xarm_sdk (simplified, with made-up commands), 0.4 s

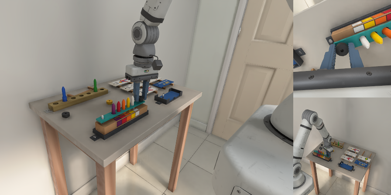R 519 35 830, 1 0 -100, 17 99 1, 25. Base. Camera 104 443 1090, 62 -67 -41, -70 -71 7
arm.set_servo_cartesian([518.6, 34.5, 829.6, 179.7, 0.8, 170.2])
arm.set_gripper_position(190)
base.move(0.0, 0.0, 0.0)

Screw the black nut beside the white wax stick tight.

arm.set_servo_cartesian([517.9, 34.0, 829.4, 179.5, 0.1, 114.2])
arm.set_gripper_position(161)
